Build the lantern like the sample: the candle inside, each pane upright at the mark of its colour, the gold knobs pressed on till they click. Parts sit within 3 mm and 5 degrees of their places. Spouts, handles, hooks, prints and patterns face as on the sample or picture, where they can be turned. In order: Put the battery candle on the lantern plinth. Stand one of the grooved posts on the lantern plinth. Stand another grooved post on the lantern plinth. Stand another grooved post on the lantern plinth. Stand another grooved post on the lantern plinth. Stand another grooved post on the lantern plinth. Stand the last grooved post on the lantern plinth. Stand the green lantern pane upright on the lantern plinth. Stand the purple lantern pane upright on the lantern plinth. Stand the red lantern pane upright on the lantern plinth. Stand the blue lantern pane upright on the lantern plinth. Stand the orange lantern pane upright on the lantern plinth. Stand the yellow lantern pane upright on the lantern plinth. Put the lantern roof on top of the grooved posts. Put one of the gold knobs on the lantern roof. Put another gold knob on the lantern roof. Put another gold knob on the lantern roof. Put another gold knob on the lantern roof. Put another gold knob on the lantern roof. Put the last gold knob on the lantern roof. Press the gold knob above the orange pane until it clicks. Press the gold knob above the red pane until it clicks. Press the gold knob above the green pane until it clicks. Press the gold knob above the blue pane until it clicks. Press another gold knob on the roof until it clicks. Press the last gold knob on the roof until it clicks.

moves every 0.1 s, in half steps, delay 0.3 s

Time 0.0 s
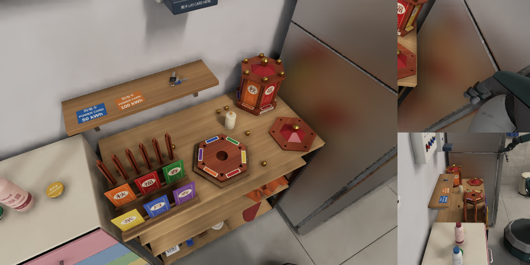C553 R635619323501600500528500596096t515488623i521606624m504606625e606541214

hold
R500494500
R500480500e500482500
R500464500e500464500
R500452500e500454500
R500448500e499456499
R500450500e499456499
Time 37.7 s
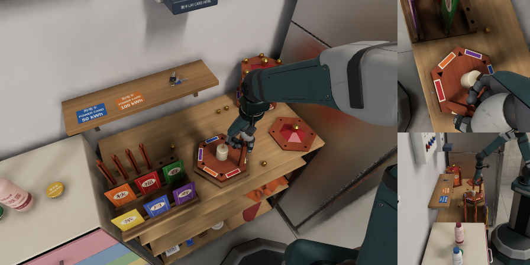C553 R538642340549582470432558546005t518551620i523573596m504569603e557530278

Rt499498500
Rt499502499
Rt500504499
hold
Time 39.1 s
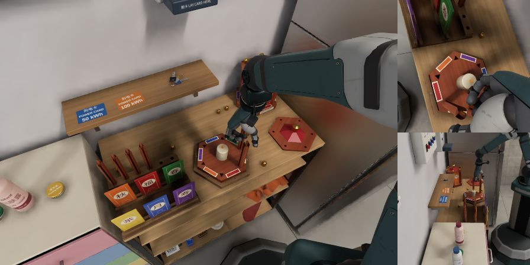C553 R538632341549582470432558546019t515536624i523573596m504569603e558529274

R404464489497510500500
R391474490497516500500
R387484494497520500500
R387492497499526501500
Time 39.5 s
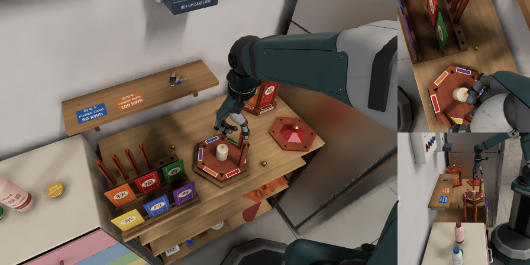C553 R526622339548581468433558547019t515536624i523573596m504569603e557528271

R387500500499530501500
R387506500500532500500
R387514502499532499500
R388520504499530499500
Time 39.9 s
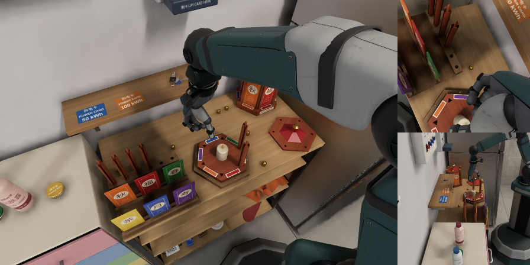C553 R503618338543581460442559556019t515536624i523573596m504569603e549531275

R390526503500528500500
R395530503500524500500
R401532503500520500500
R421530503500512500500
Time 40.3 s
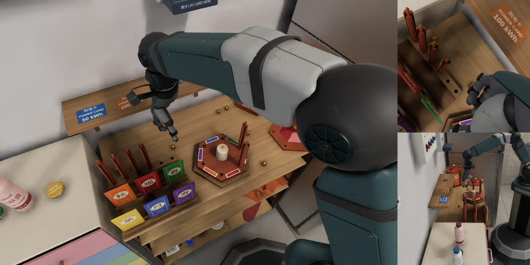C553 R479621338534580450456560566019t515536624i523573596m504569603e537538283

R446526501501506501500
R476514501
R492504500
hold
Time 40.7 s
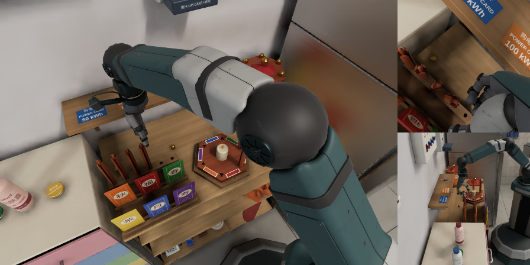C553 R460627338528579446464561571019t515536624i523573596m504569603e524548289

hold
R500520500
R499540501
R499552501
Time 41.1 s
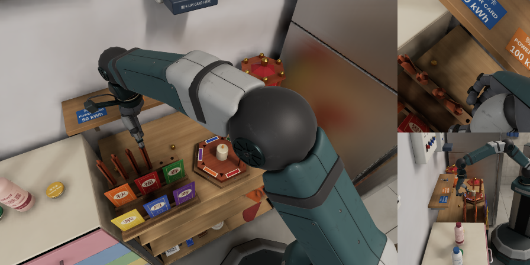C553 R458629338527580446464560571019t515536624i523573596m504569603e522550289

R500552500
R503546497
R503534494
R502518496
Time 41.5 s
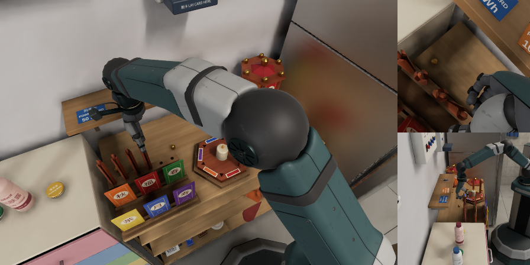C553 R458637338527580446464560571019t515536624i523573596m504569603e521552290

hold
hold
hold
Rt502515495
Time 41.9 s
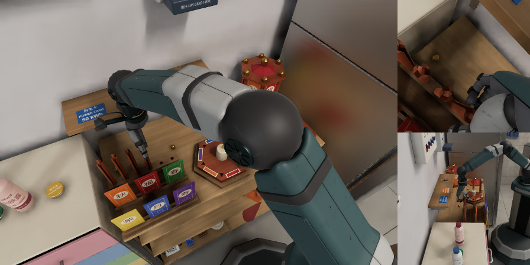C553 R458643338527580446464560571019t515536624i523573596m504569603e520553291

hold
Rt503515494
Rt502511495
Rt503514493
Rt502514492
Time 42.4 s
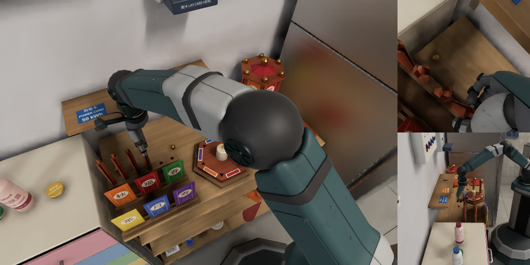C553 R458643338527580446464560571007t517549620i523573596m504569603e520553291

Rt502514491
Rt501515491m500499500
hold
Rt500514491
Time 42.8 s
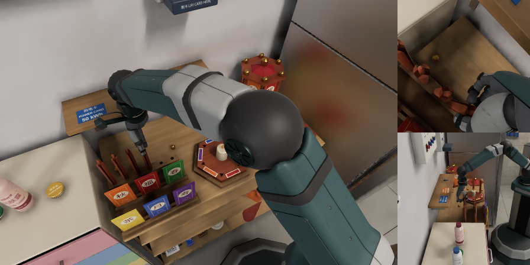C553 R458642338527580446464560571005t519553619i523574596m504570603e520553291

hold
hold
R501480499
R503460500
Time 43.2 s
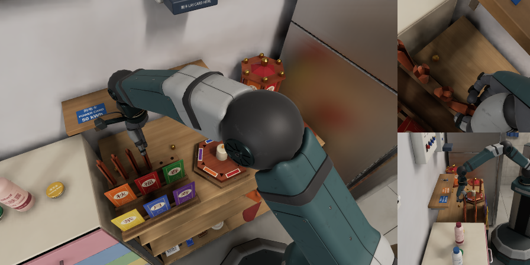C553 R458642338527580446464560571004t518553618i523575595m504571602e520553291

R508454506500498500500
R521462513
R542462527500494500500
R563456540500490500500
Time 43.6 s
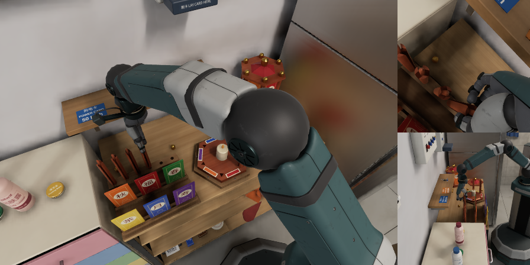C553 R458637338527580447464560571005t518553618i523575595m504571602e521551290

R579456549500484500500
R588462555500478500500
R593474555500472500500
R598486554500470500500
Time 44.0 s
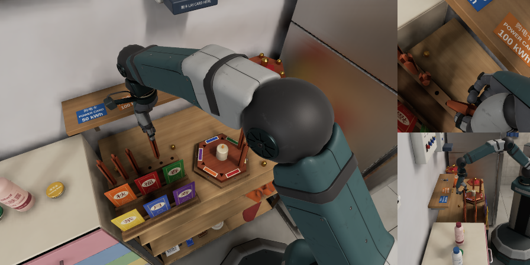C553 R468629344530580448460560569005t518553618i523575595m504571602e526548290

R601502548501468501500
R602512544503468500500
R602522541501470499500
R601530540501472499500
